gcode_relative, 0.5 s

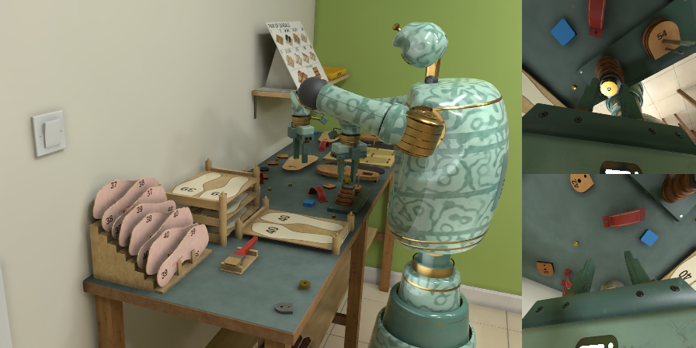R 498 -143 140, -3 -1 -100, -73 69 1, 52. L 312 -88 105, 1 1 -100, -72 -69 -1, 36. Base. Camera -67 1599 645, 36 -88 -30, -92 -39 2

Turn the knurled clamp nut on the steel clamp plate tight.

T2 G91 G1 X-0.1 Y0.3 Z0.3 A-0.4 B-0.5 C53.0 S36.2
